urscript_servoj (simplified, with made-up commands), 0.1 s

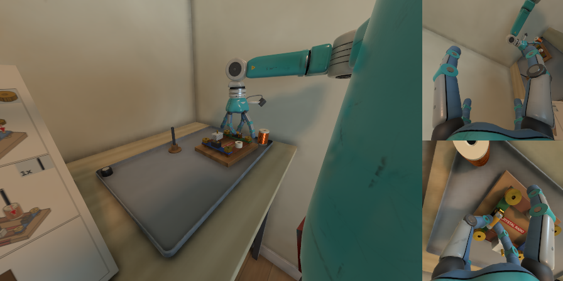R joints 20 81 -22 96 -97 90 118, 378 -538 62, -7 0 -100, 23 97 -1, 5, tips 0 -8 122, 76 0 121, 0 10 122, -83 0 119. L joints 62 39 -28 139 -121 51 -73, 338 -20 424, 28 -96 -7, -92 -25 -29, 126, tips 0 73 123, 73 0 123, 0 -73 123, -73 0 123. Torso joints 424. Base. Head -51 24. Camera 134 -72 251, 57 -71 -41, -78 -62 0
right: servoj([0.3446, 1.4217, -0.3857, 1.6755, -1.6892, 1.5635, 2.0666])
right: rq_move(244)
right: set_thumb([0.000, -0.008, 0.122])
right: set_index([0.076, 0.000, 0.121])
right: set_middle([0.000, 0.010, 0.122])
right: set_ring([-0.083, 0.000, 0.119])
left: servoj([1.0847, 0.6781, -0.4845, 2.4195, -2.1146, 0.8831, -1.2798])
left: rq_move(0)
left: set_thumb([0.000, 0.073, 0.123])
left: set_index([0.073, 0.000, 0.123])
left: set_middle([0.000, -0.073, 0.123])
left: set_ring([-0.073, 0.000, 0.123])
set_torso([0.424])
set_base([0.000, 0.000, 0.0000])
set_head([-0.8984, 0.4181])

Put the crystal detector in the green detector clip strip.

right: servoj([0.3464, 1.4143, -0.3913, 1.6686, -1.6957, 1.5600, 2.0640])
right: rq_move(255)
right: set_thumb([0.000, 0.010, 0.110])
right: set_middle([0.000, -0.016, 0.103])
left: servoj([1.0850, 0.6776, -0.4854, 2.4178, -2.1146, 0.8826, -1.2807])
set_head([-0.8963, 0.4165])
